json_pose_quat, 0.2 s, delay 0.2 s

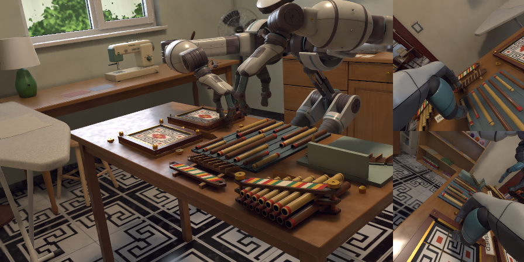R 667 165 845, -2 4 -100, -9 99 4, 23, tips 22 36 153, 30 79 155, 6 79 155. L 816 507 977, 0 0 -100, -100 -1 0, 58, tips 22 -19 153, 30 -97 155, 6 -97 155. Base. Camera 1543 1336 1265, -50 -81 -31, -82 56 -10
{"right": {"position": [0.667, 0.165, 0.845], "rotation": [0.010, 0.047, -0.999, -0.022], "gripper": 0.023, "thumb": [0.022, 0.036, 0.153], "index": [0.030, 0.079, 0.155], "middle": [0.006, 0.079, 0.155]}, "left": {"position": [0.816, 0.507, 0.977], "rotation": [0.001, -0.710, 0.705, -0.002], "gripper": 0.058, "thumb": [0.022, -0.019, 0.153], "index": [0.030, -0.097, 0.155], "middle": [0.006, -0.097, 0.155]}, "base": [0.000, 0.000, 0.000]}

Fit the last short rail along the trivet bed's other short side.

{"right": {"position": [0.667, 0.164, 0.844], "gripper": 0.032, "thumb": [0.022, 0.031, 0.153], "index": [0.030, 0.083, 0.155], "middle": [0.006, 0.084, 0.155]}, "left": {"position": [0.817, 0.507, 0.977], "thumb": [0.021, -0.019, 0.153]}}
